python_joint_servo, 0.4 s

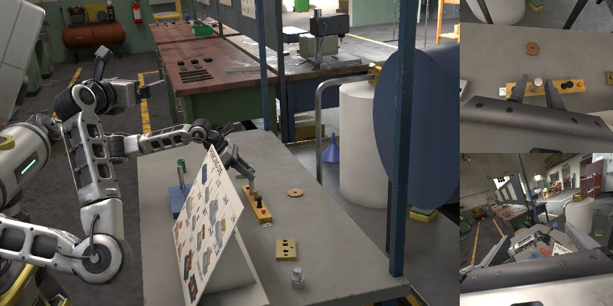R joints 72 11 -33 125 -122 69 30, 362 86 476, 38 92 -7, 92 -38 -4, 110. L joints 36 53 -25 85 -128 60 9, 598 407 92, 68 -4 -73, -6 -100 0, 35. Torso joints 430. Base. Camera 594 -957 703, -4 93 -37, 100 1 -9
right.servo_j([1.252, 0.190, -0.583, 2.187, -2.134, 1.203, 0.529])
right.gripper.move(0.110)
left.servo_j([0.621, 0.917, -0.430, 1.489, -2.234, 1.044, 0.156])
left.gripper.move(0.035)
torso.move(0.430)
base.move(0.000, 0.000, 0.000)

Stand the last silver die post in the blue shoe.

left.servo_j([0.617, 0.915, -0.431, 1.488, -2.237, 1.038, 0.157])
left.gripper.move(0.000)
